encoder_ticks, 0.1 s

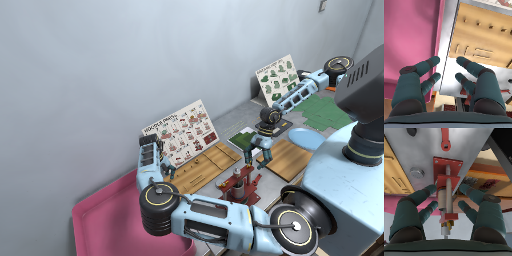R joints 113 43 -123 124 -61 40 50, 354 -25 170, -12 53 -84, -98 -18 3, 40, tips 18 -28 131, 19 28 131, -19 28 131, -19 -28 131. L joints 105 47 -114 73 -77 80 -57, 565 328 175, 0 0 -100, 18 -98 0, 28, tips 18 22 131, 19 -22 131, -19 -23 131, -19 23 131. Torso joints 691. Base. Camera 11 429 832, 70 -37 -61, -57 -80 -17
3334,2540,653,3456,1352,2501,2620,40,18,-28,131,19,28,131,-19,28,131,-19,-28,131,3237,2584,754,2877,1175,2962,1396,28,18,22,131,19,-22,131,-19,-23,131,-19,23,131,691,0,0,2048

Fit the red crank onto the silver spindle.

3260,2499,592,3420,1282,2413,2607,41,18,-29,130,19,29,131,-19,28,131,-19,-28,131,3236,2583,754,2876,1175,2962,1396,29,18,22,131,19,-22,131,-19,-22,131,-19,23,131,692,0,0,2048
